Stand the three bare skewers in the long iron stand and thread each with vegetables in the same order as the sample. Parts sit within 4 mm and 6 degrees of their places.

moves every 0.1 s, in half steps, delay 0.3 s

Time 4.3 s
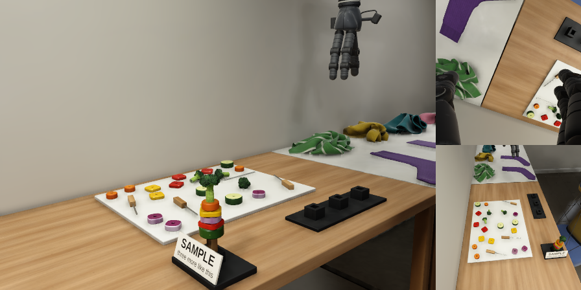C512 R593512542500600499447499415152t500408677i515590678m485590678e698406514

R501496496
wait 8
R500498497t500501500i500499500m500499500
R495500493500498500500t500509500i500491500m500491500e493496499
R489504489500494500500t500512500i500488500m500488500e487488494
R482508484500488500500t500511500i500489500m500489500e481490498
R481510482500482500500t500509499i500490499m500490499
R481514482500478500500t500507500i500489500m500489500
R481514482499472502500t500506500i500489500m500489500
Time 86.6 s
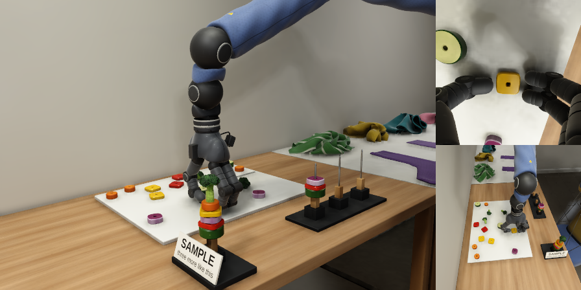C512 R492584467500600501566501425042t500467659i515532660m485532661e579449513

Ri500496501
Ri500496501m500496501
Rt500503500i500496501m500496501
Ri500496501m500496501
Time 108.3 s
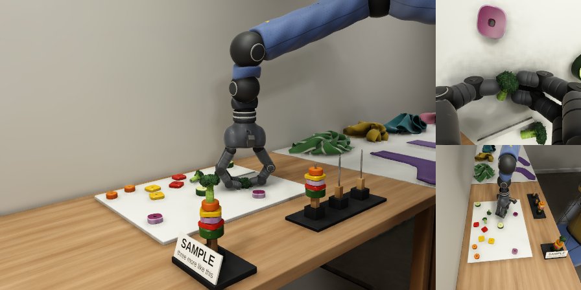C512 R514585502498600500400498491016t500479657i515520660m485514658e612459535

Rt500497500i500502500m500504500
Rt500497500i500502500m500504500
Ri500502500
hold
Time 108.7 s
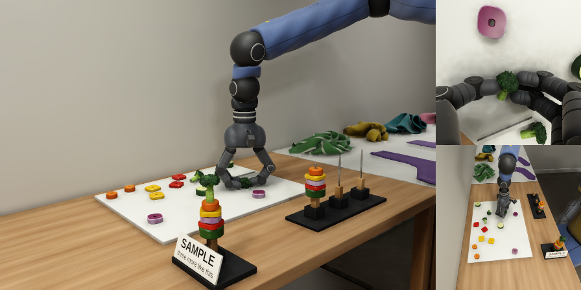C512 R514585502498600500400498491016t500478657i515521660m485514658e612459535

hold
R502498497t500501500
R504498495500494500500i500502500
R503498492500488500500i500502501
hold
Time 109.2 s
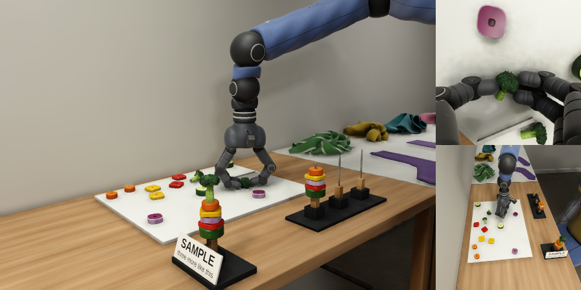C512 R514585502498600500400498491022t500476657i515522659m485518658e612459535

Ri500501501
hold
hold
hold
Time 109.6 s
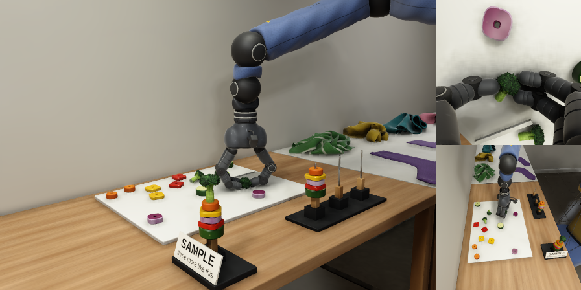C512 R515585501497600499401497485021t500477657i515523659m485518658e612459535

Rt500504502i500497501m500499502
Ri500496501m500498502
Rt500504502
Rt500498501i500501500m500496501
Rm500496500
Rm500495500
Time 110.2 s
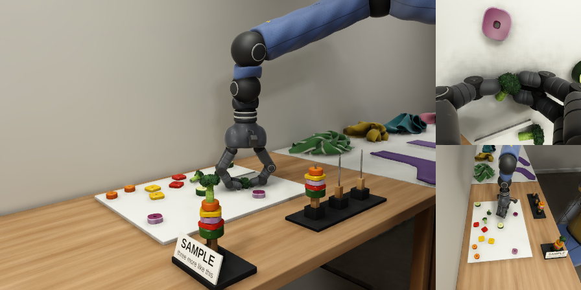C512 R515585501497600499401497485018t500479658i515522660m485517659e612459535

Rm500495500
Rm500495500
Rm500495500
Rt500502500i500499500m500500499
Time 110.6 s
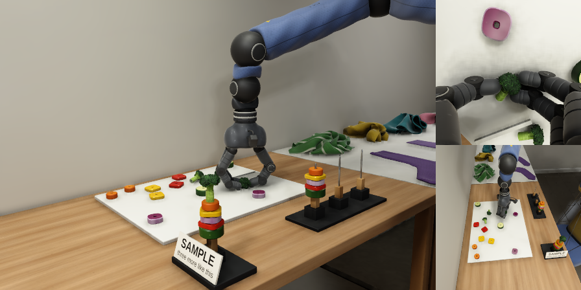C512 R515585501498600499401498485016t500478658i515523660m485512660e612459535

Rt500505499i500496499m500499499
Rt500507497i500494497m500497497
Rt500507497
Rt500507497i500493497m500494497
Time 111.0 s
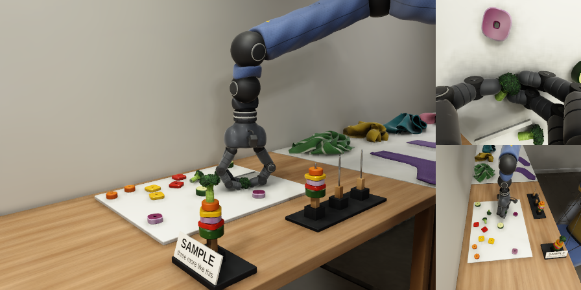C512 R515585501498600500401498485014t500479658i515523660m485509660e612459535

Rt500506498i500494498
hold
Rm500495498
R501496498t500506498i500494498
R501486498e501492498
